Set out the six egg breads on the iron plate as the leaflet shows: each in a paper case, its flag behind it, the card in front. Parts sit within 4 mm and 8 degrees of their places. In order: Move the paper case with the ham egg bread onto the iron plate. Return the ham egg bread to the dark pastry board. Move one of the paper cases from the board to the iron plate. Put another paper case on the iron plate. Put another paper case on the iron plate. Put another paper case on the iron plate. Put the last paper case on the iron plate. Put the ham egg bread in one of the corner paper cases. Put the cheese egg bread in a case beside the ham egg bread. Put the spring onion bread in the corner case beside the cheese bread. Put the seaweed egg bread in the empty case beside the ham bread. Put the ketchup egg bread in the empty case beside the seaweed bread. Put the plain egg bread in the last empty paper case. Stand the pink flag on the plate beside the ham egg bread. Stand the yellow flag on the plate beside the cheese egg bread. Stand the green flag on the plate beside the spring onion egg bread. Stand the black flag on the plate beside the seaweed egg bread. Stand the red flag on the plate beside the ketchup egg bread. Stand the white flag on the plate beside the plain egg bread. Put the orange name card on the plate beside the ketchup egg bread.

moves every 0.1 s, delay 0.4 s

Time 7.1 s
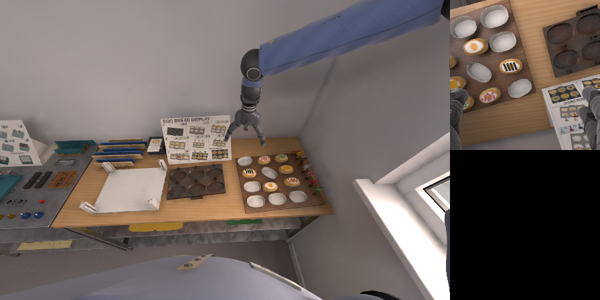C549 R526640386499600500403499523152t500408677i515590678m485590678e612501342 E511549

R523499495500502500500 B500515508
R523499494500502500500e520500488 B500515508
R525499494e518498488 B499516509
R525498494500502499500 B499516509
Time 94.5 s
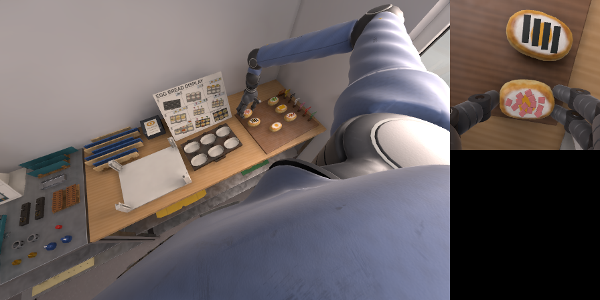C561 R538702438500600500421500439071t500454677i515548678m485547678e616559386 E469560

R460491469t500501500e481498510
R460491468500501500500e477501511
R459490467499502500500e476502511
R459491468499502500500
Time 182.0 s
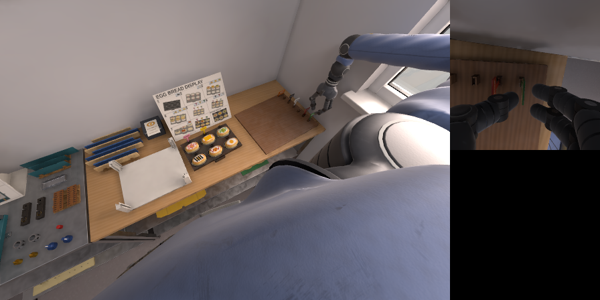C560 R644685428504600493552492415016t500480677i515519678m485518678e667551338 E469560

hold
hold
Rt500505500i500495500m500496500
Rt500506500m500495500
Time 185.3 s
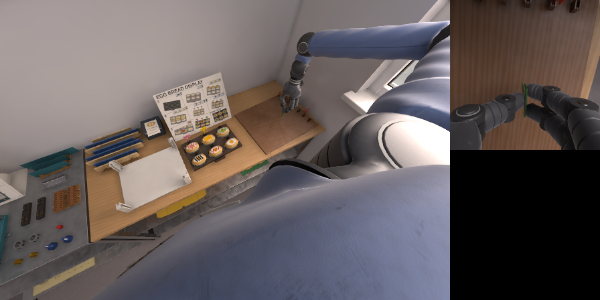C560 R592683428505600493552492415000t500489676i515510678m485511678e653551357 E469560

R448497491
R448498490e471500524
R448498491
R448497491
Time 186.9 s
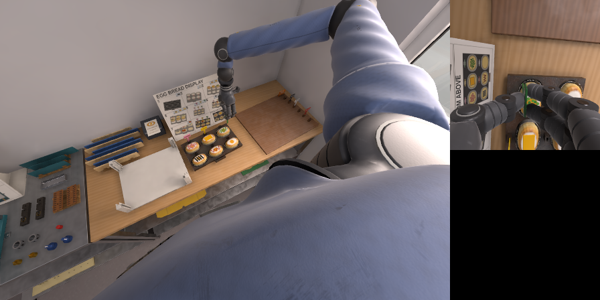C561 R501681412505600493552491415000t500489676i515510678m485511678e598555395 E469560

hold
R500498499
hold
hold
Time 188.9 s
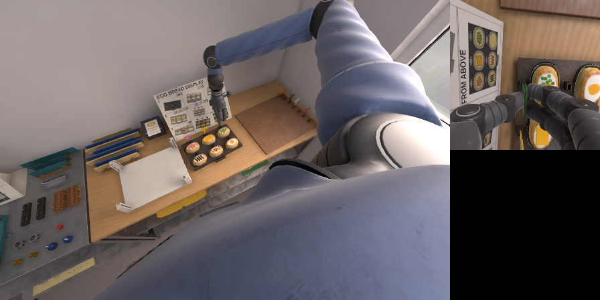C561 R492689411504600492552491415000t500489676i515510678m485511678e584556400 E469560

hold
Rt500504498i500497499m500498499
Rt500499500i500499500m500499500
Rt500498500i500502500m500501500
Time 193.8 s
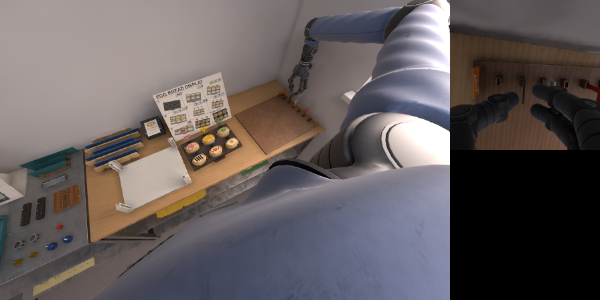C561 R618685470504600493552492415016t500480677i515519678m485519678e632552377 E469560

hold
hold
Rt500505500i500496500m500496500
Ri500495500
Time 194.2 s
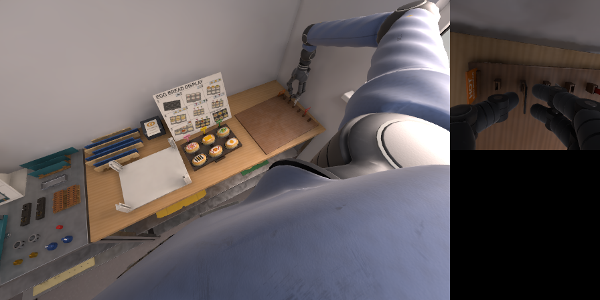C561 R619692470504600493552492415016t500480677i515519678m485519678e629554378 E469560

Rt500505500i500495500m500495500
Rt500505500i500495500m500495500
Rt500505500i500495500m500495500
Rt500505500i500495500m500495500
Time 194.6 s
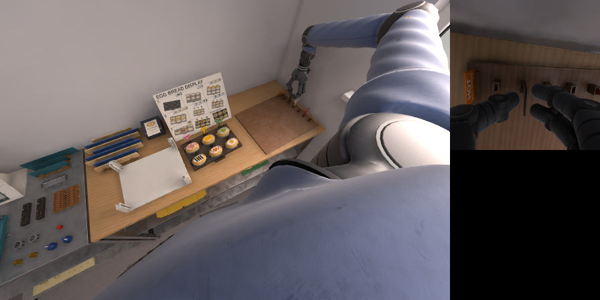C561 R619692470504600493552492415013t500482677i515517678m485517678e629555378 E469560

Rt500505500i500494500m500495500
Rt500502499i500498499m500499499
Rt500505497i500496498m500497498
Rt500508496i500495497m500495497
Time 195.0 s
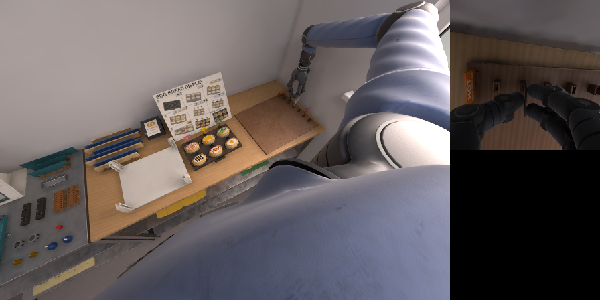C561 R619693470504600493552492415001t500488677i515512678m485512678e629555378 E469560

Rt500508496i500494497
Rm500494498
Rt500508497
hold
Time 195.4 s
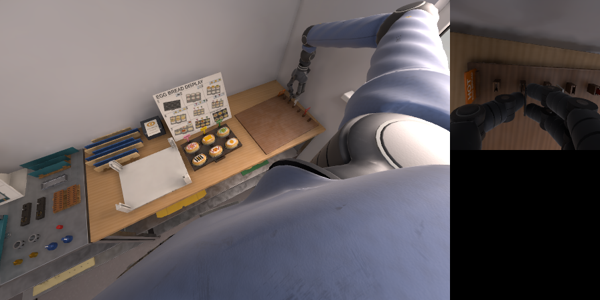C561 R619692471504600493552492415000t500489677i515510678m485511678e629555378 E469560

R499497497
hold
hold
hold
R500489499
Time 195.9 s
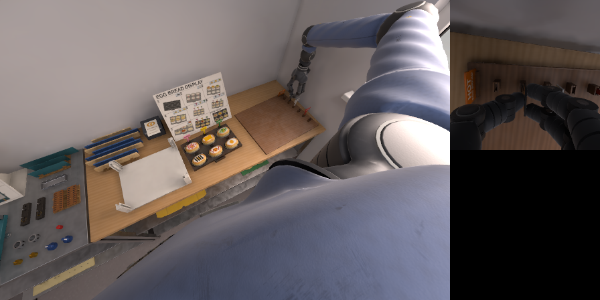C561 R619692470504600493552492415000t500489677i515510678m485511678e629555378 E469560

R500480498
R498478497
R495481495
R488488491e498496501
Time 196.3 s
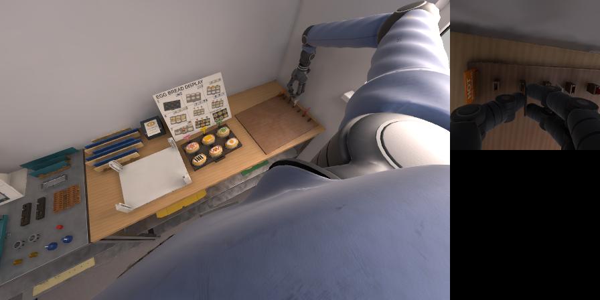C561 R619692470504600493552492415000t500489677i515510678m485511678e630555378 E469560

R481494485e500497501
R470497478e503499498
R461497473e504500497
R456497469e503499498
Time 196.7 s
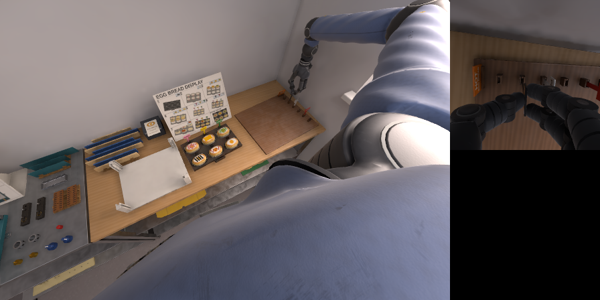C561 R617684469504600494552493415000t500489677i515510678m485511678e632552376 E469560

R456496468e502501499
R455497468e499501501
R455498469
R454498469499500500500
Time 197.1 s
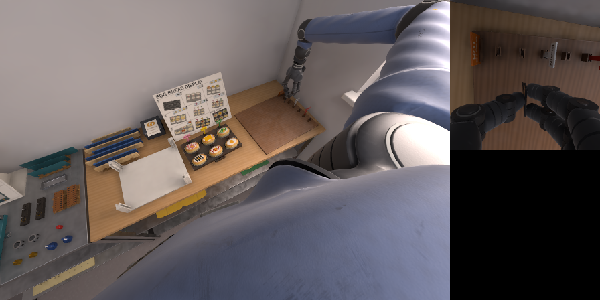C561 R603683460504600494552493415000t500489677i515510678m485511678e636549373 E469560

R454498468
R455497469
R455496469e490500509
R455496469e487498510
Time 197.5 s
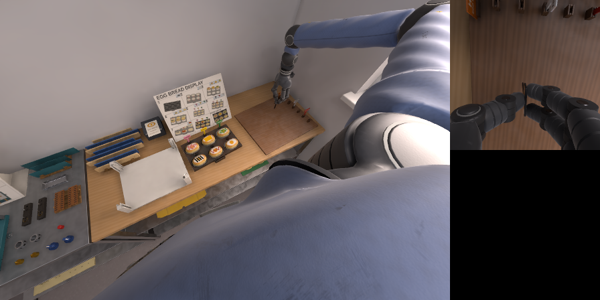C561 R583684447504600494552493415000t500490677i515510678m485511678e638550372 E469560

R455496469e486500510
R455497469e483501513
R455498469e481502514
R455497469e480502514
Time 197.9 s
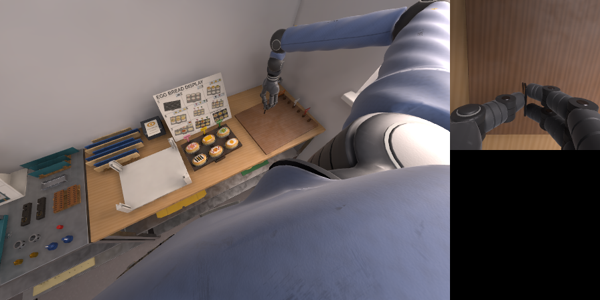C561 R564682433505600494552492415000t500490677i515510678m485511678e635549374 E469560

R456497469e479503514
R455497469500499500500e474502517
R455497469
R455497469
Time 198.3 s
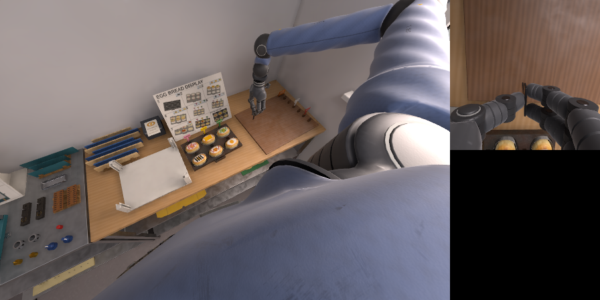C561 R544681420505600494552492415000t500490677i515510678m485511678e628549380 E469560

R456497470
R455497469e467504516
R455497468e462502517
R455498469e461501516
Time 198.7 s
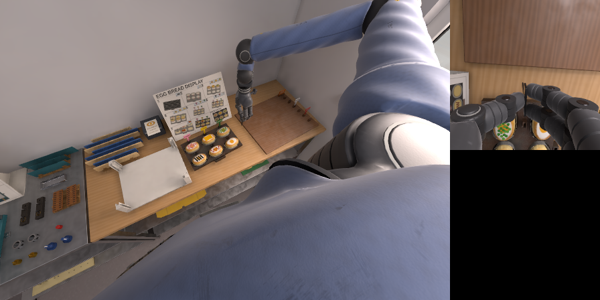C561 R525680406505600494552492415000t500490677i515510678m485511678e617549387 E469560

R456498469
R455497469
R455498469
R455499469
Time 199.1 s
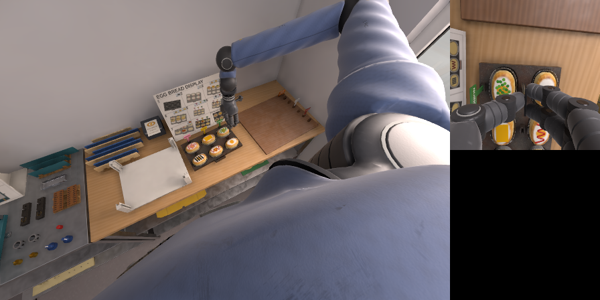C561 R505680393505600494552492415000t500490677i515510678m485511678e601550394 E469560

R456500469e453507509
R455500469e450500508
R455500469e444490507
R456500470e446492504
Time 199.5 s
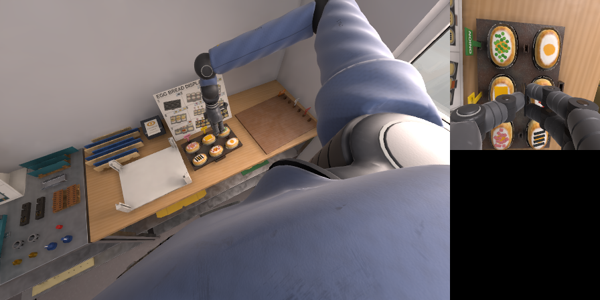C561 R486679379505600493552492415000t500490677i515510678m485511678e582552400 E469560

R459499472e452500501
R468498478
R479501483
R490499491
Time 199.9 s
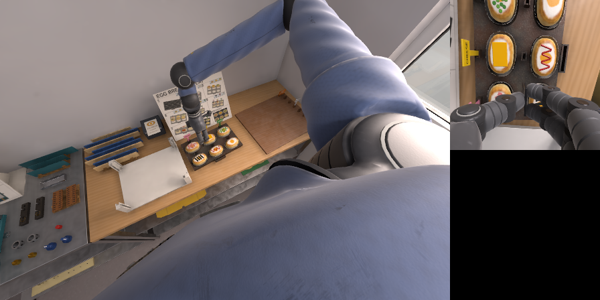C561 R466679366505600494553492415000t500489677i515510678m485511678e558550404 E469560

hold
hold
R499498499
hold
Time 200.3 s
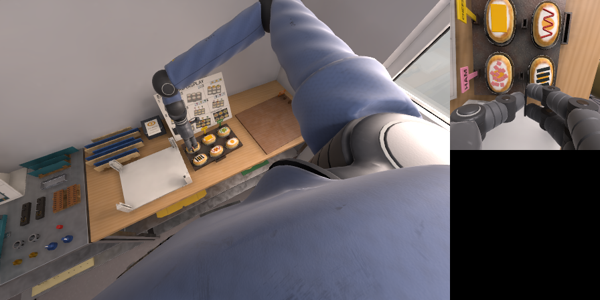C560 R455681358505600493552492415000t500490677i515510678m485511678e542552404 E469560

hold
hold
R499500499
hold
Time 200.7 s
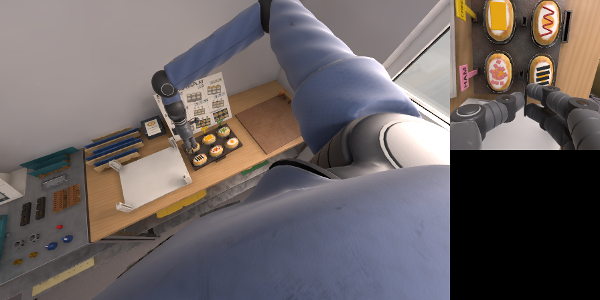C561 R454681358504600493552492415000t500490677i515510678m485511678e540552404 E469560

hold
hold
R501499501499501501500
R503501503499502501500
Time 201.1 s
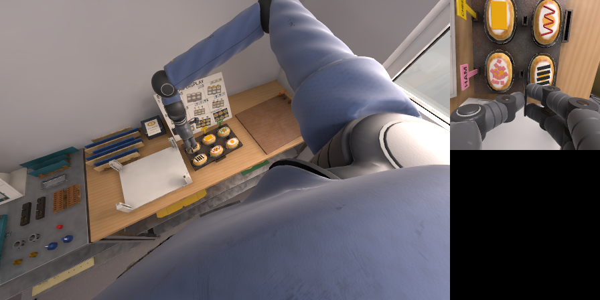C561 R454681358504600493552492415000t500490677i515510678m485511678e541552404 E469560

R506503503500502501500
R507504503
R507504503
R505505502
R502505500
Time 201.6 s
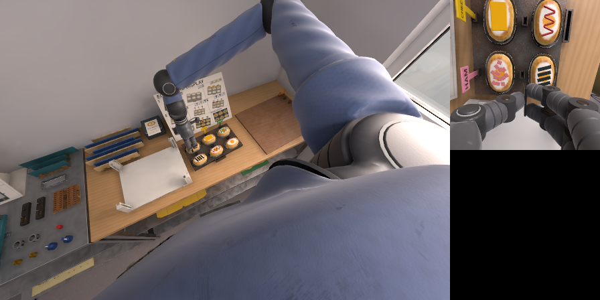C560 R455681359503600492551491415000t500490677i515510678m485511678e543553404 E469560

R501505499
R500505499i500495498m500493497
R500505498
R500507498
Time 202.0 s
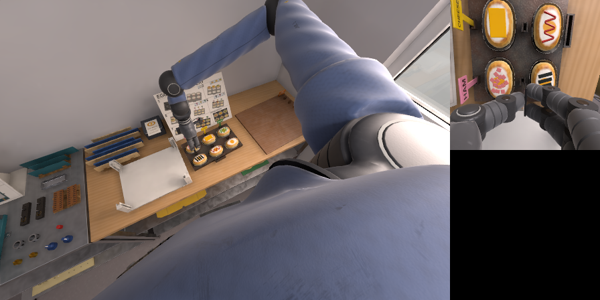C561 R457684361503600492551492414000t500490677i515510678m485511678e546554404 E469560

R500508499
R500508498
R500506497
R500503498
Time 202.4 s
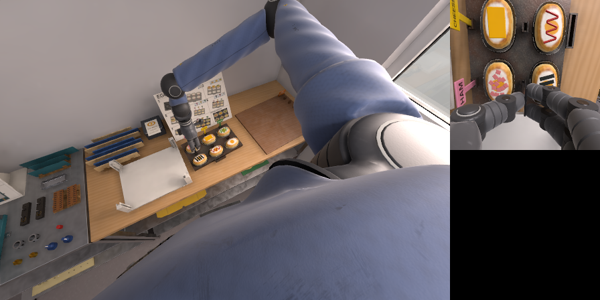C561 R458687361503600492551492414000t500490677i515510678m485511678e546556404 E469560

hold
hold
hold
hold
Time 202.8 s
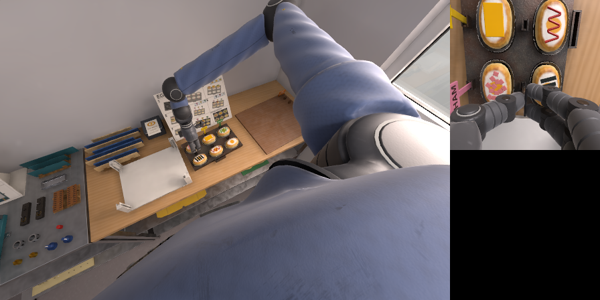C561 R458690360503600492551492414000t500490677i515510678m485511678e546559404 E469560

Rt500506497i500496498m500495498
Rt500502499i500499499m500498499
Rt500499500i500501500m500501500
Rt500498500i500502500m500502500
Rt500497500i500503500m500503500
Rt500496500i500504500m500504500
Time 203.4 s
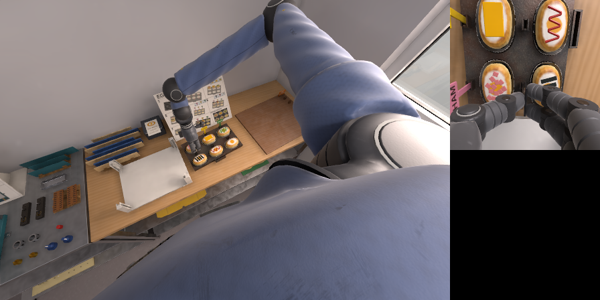C561 R458691360503600492551492414000t500489677i515511678m485511678e546559404 E469560

Rt500494500i500504500m500505500
Rm500503500
hold
hold
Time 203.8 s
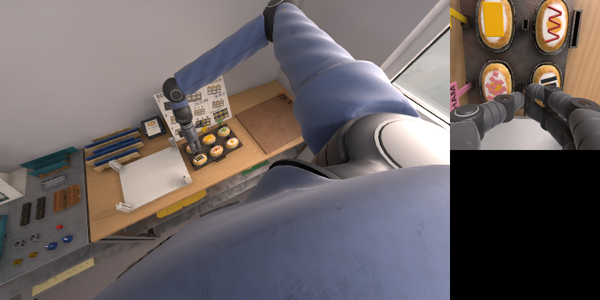C561 R458691360503600492551492414003t500487677i515513678m485513678e546559404 E469560

R500497498
R500489498e503491501
R501480499t500499500i500502500m500502500
R506480501
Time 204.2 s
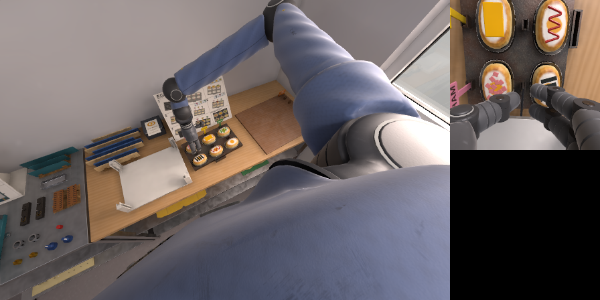C561 R458691360503600492551492414012t500482677i515516678m485517678e546559404 E469560

R513486504
R524493509
R535496514
R543498517e548496496
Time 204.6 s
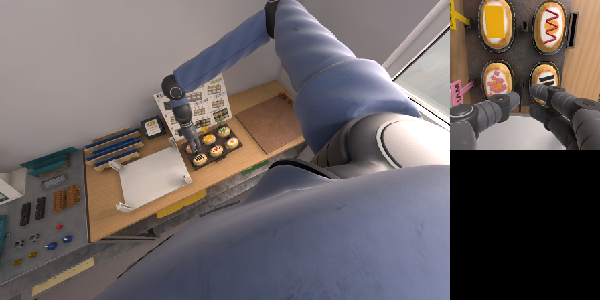C561 R458686360503600492551492414013t500481677i515517678m485517678e547555404 E469560

R548499519e552493494
R549499519
R549498518
R549497519
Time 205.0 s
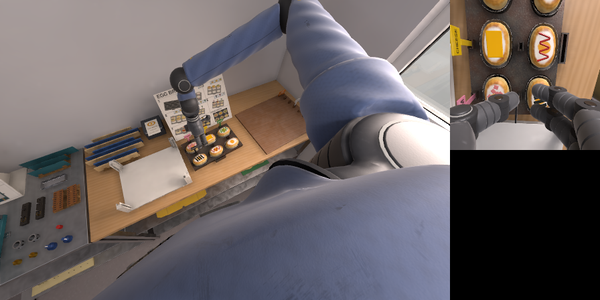C560 R468683365502600492551492414016t500480677i515518678m485518678e559553404 E469560

R549500519e551497484
R548500519e547495483
R549499520e549497480
R550500519e549499478
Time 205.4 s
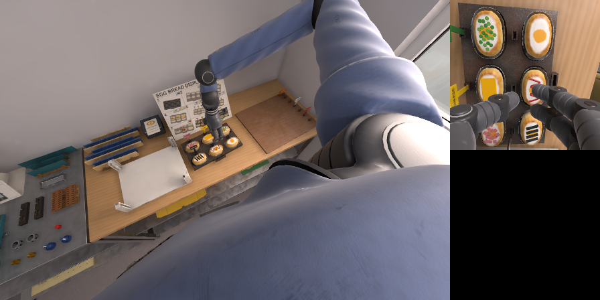C561 R490681374502600492551492414016t500480677i515518678m485519678e583549400 E469560

R551498520
R549498520
R549499519
R548499519e538500475
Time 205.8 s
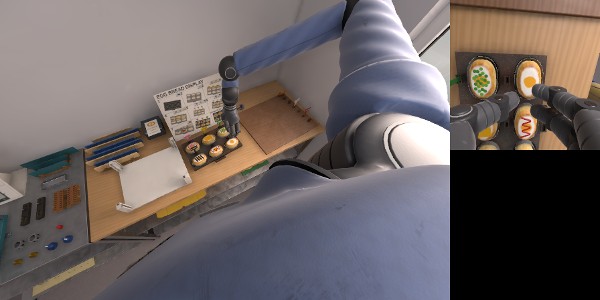C561 R511683384503600492551492414016t500480677i515518678m485519678e605549393 E469560

R549499520e535498476
R549499520501499499500
R550499519
R549499518
